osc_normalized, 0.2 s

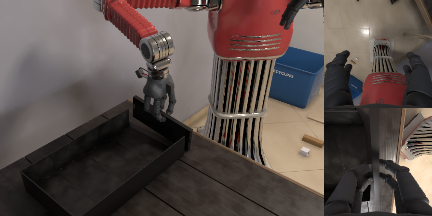R 479 -410 83, -9 5 -99, -69 71 10, 0, tips 18 -6 146, 18 6 146, -18 6 146, -18 -6 145. L 343 74 318, 0 0 -100, 0 -100 0, 126, tips 18 74 147, 18 -74 147, -18 -74 147, -18 74 147. Camera 1345 -476 660, -84 7 -54, 8 100 0

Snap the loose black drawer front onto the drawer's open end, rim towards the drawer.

[0.016, -0.030, -0.016, 0.033, -0.064, 0.015, 1.00, 0.000, 0.000, 0.000, 0.000, 0.000, 0.000, 0.000, 0.000, 0.000, 0.000, 0.000, 0.000, 0.000, 0.000, 0.000, 0.000, 0.000, 0.000, -1.00, 0.000, 0.000, 0.000, 0.000, 0.000, 0.000, 0.000, 0.000, 0.000, 0.000, 0.000, 0.000]
